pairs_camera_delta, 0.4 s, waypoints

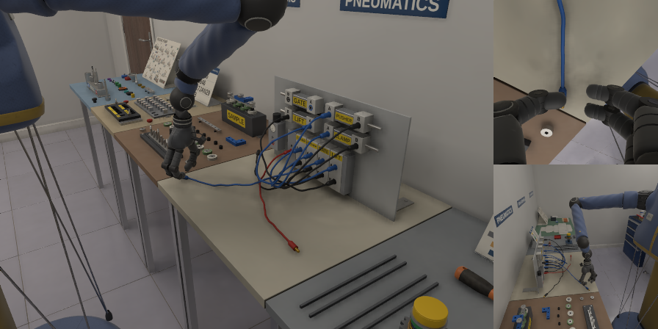R -216 28 1337, -7 87 48, -49 39 -78, 26, tips 0 -25 159, 15 24 160, -15 24 160. Base. Camera 639, -3 -90 -43

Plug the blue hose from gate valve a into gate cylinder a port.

position x=-1 y=+7 z=-3 rotation rx=-1.6 ry=-4.2 rz=-5.3 grip=-1 thumb thumb_x=+0 thumb_y=+0 thumb_z=+0 index index_x=+0 index_y=+0 index_z=+0 middle middle_x=+0 middle_y=+0 middle_z=+0 | base forward=+0 left=+0 turn_left=+0.0
